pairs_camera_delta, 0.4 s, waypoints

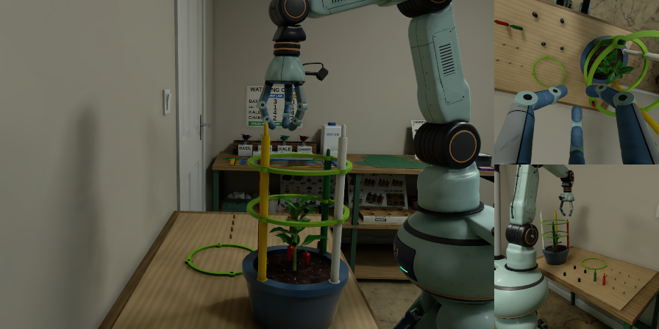R 83 -94 961, -3 98 18, -28 17 -95, 34, tips 0 -25 146, 21 13 147, -22 13 146. Base. Camera 1257, 2 -98 -19

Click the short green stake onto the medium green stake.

position x=+27 y=+59 z=+138 rotation rx=+0.1 ry=+5.4 rz=+0.9 grip=+1 thumb thumb_x=+0 thumb_y=+0 thumb_z=+0 index index_x=+0 index_y=+0 index_z=+0 middle middle_x=+0 middle_y=+0 middle_z=+0 | base forward=+0 left=+0 turn_left=+0.0
